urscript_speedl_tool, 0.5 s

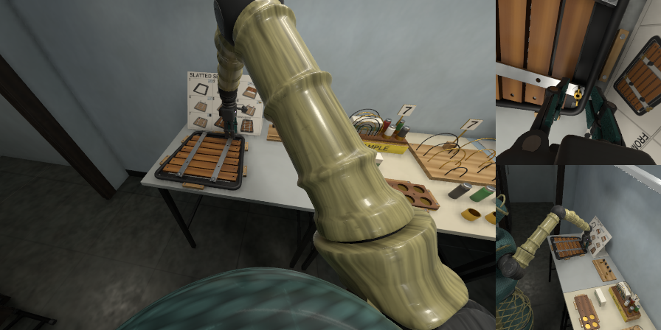R -87 542 784, 0 100 0, 18 0 98, 42. Base. Head -18 45. Camera 592, 0 71 71, 100 0 0

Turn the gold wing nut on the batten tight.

speedl(in_tool([-0.013, -0.001, -0.029, 0.01, -1.29, 0.01]), a=5)
rq_move(160)
set_base([0.000, 0.000, 0.000])
set_head([0.00, 0.00])
